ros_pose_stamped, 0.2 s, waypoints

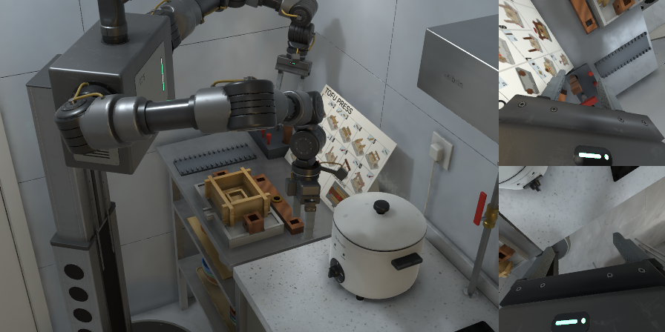R 541 -143 295, 1 -24 -97, 36 -91 22, 110. L 393 568 258, -13 -30 -94, -98 15 9, 60. Base. Camera 672 -1393 1316, -17 81 -56, 98 21 0
right_pose: {position: {x: 0.5410, y: -0.1429, z: 0.2948}, orientation: {x: 0.976, y: 0.182, z: -0.016, w: 0.118}}
right_gripper: {position: 0.1100}
left_pose: {position: {x: 0.3928, y: 0.5683, z: 0.2585}, orientation: {x: 0.648, y: -0.743, z: 0.072, w: 0.150}}
left_gripper: {position: 0.0597}
base: {forward: 0.0000, left: 0.0000, turn_left: 0.000}

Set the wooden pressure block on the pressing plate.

right_pose: {position: {x: 0.5411, y: -0.1433, z: 0.2942}, orientation: {x: 0.976, y: 0.182, z: -0.016, w: 0.118}}
left_pose: {position: {x: 0.4093, y: 0.6093, z: 0.2485}, orientation: {x: 0.762, y: -0.636, z: 0.032, w: 0.121}}
